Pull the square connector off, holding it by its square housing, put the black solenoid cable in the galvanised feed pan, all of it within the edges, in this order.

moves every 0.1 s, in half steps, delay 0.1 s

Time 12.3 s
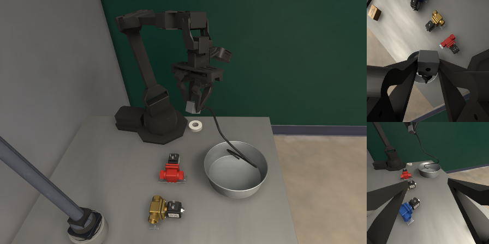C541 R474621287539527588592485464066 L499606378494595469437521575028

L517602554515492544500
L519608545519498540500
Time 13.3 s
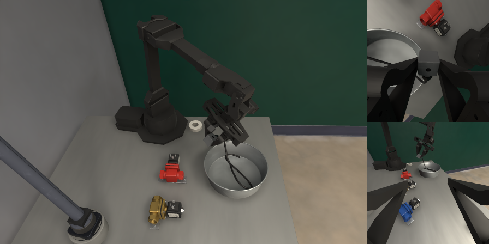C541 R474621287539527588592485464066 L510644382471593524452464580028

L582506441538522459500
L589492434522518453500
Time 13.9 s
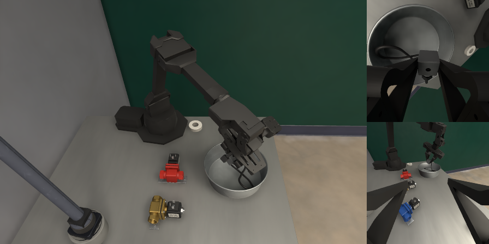C541 R474621287539527588592485464066 L524651368497594534459467585028

L468588467465522531500
L456588502475516532500
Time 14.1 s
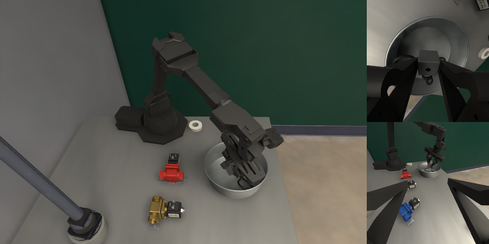C541 R473621287539527588592485464066 L522658364490596525468473591028

L459568536489506519500
L468542562500500506500
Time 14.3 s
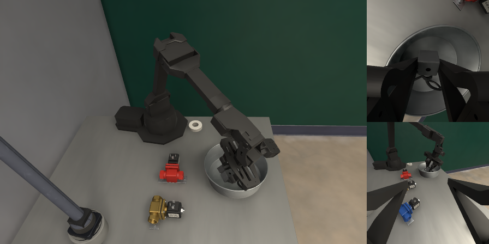C541 R473621287539527588592485464066 L519664364485596522473475593028

L482516569507494495500
L492494562506494490500
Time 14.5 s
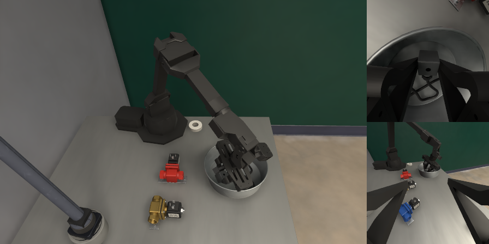C541 R473621287539527588592485464066 L515669369482595524474472592028

L500486540
L503484521
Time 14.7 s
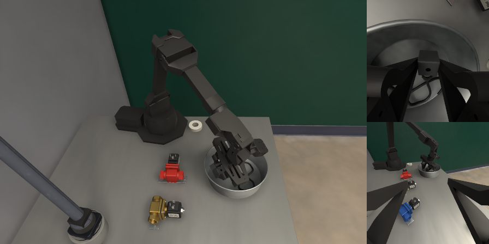C541 R473621287539527588592485464066 L514670375484595527472469591028

hold
hold
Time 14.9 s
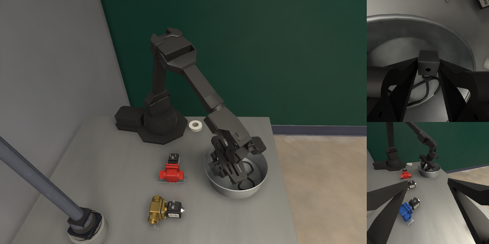C541 R473621287539527588592485464066 L514670376484595528471469591028

L508484499494498495526
hold
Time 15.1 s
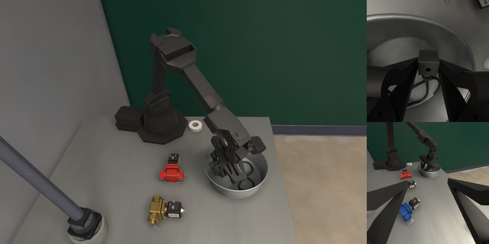C541 R473621287539527588592485464066 L514670376484595528471469591033

hold
hold
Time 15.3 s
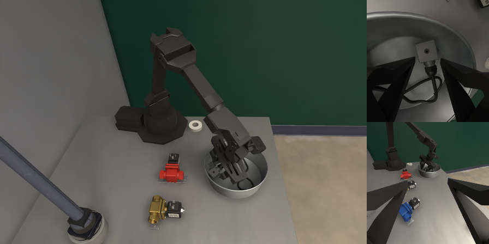C541 R473621287539527588592485464066 L514670376485595527471470591051

hold
hold
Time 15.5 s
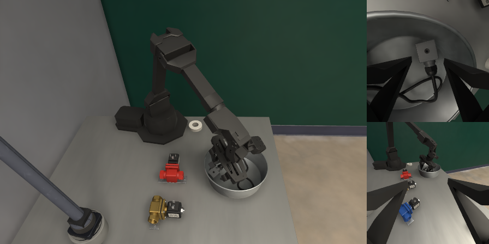C541 R473621287539527588592485464066 L514670376485595527471470591054

L506478500498498499500
L507460501509498502500
L509440502519498509500
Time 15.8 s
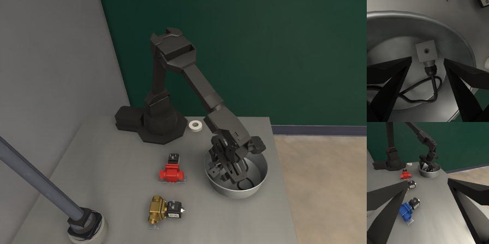C541 R473621287539527588592485464066 L514670376484595528471469591054

L513442498518500507500
L511460496512500505500
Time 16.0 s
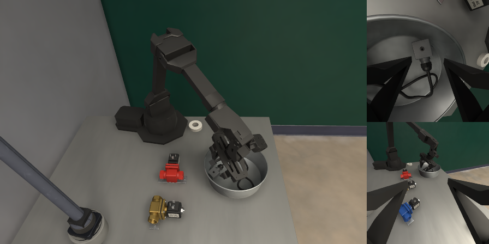C541 R473621287539527588592485464066 L514666377481593533472463588054

hold
hold
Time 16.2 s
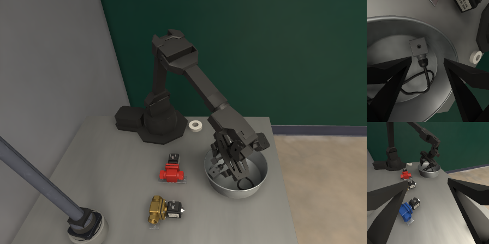C541 R473621287539527588592485464066 L515663377479591537473459587054

L510460488495500496500
L512430484494500495500
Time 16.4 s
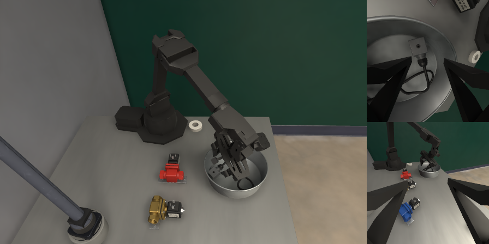C541 R473621287539527588592485464066 L515663377479590537473458587054

L505400488488502492500
L494380500478502486500
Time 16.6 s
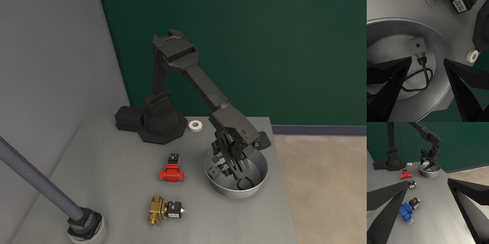C541 R473621287539527588592485464066 L515658377479590537473458587054

L481378518463504476500
L467390538449504467500
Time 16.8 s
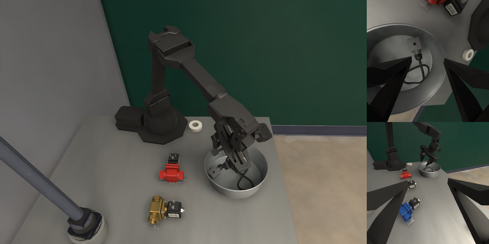C541 R473621287539527588592485464066 L514649377484594531471465589054

L457404553442504463500
L453414560439504461500
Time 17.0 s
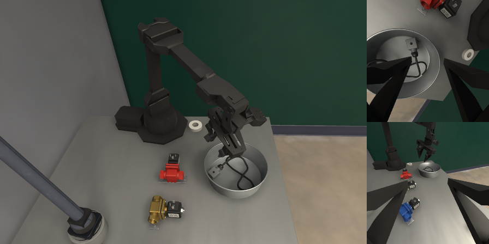C541 R473621287539527588592485464066 L511642381493598518470481594054

L454418563439502461500
L455424564442502460500
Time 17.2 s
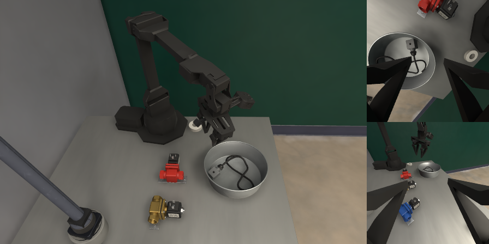C541 R473621287539527588592485464066 L507636386503600502470499596054

L459430557446500464500
L464440548455500469500
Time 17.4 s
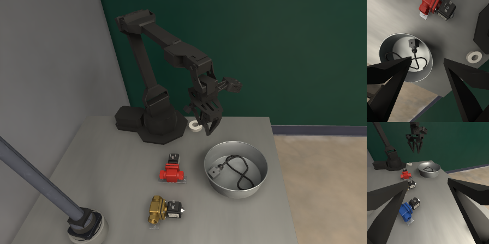C541 R473621287539527588592485464066 L504632390511599491471512595054

L477458533469500478500
L487476518
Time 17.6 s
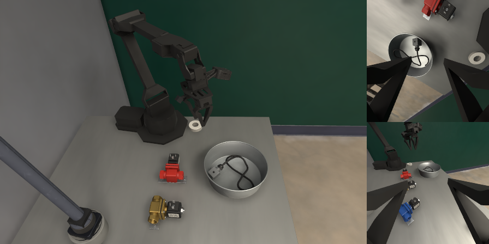C541 R473621287539527588592485464066 L501627394520595477473528592054

hold
hold
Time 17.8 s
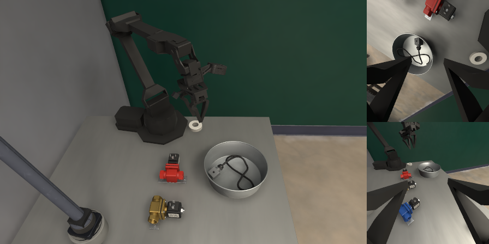C541 R473621287539527588592485464066 L500626395521595475474530592054

hold
hold
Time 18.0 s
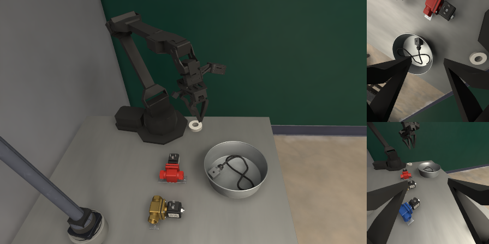C541 R473621287539527588592485464066 L500626395521594475474530592054

hold
hold
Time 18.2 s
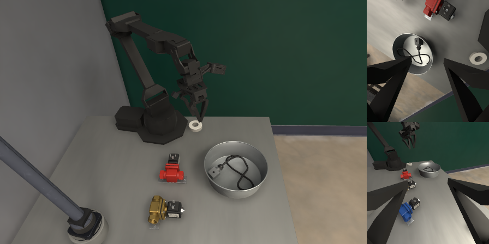C541 R473621287539527588592485464066 L500626395521594475474530592054

hold
hold
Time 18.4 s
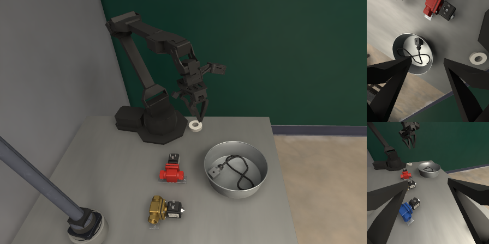C541 R473621287539527588592485464066 L500626395521594475474530592054

hold
hold
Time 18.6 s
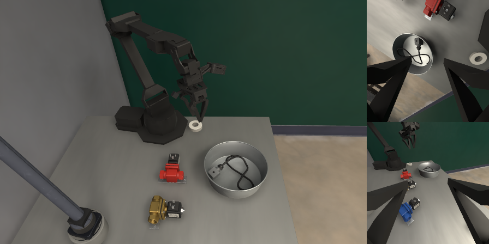C541 R473621287539527588592485464066 L500626395521594475474530592054

done
